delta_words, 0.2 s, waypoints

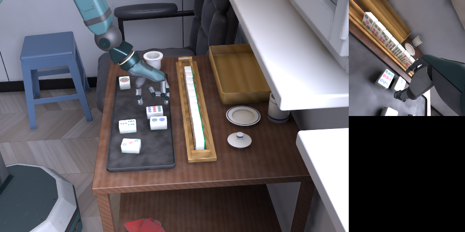R -84 695 1035, 0 99 -11, 100 0 -1, 41, tips 15 8 125, 15 85 126, 7 43 74. Camera 779, -2 59 81, 100 3 0

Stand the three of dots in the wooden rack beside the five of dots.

R left 23 down 10 near 44 tipnear 3 cw 1 open 1t500500500i500501500m500500500
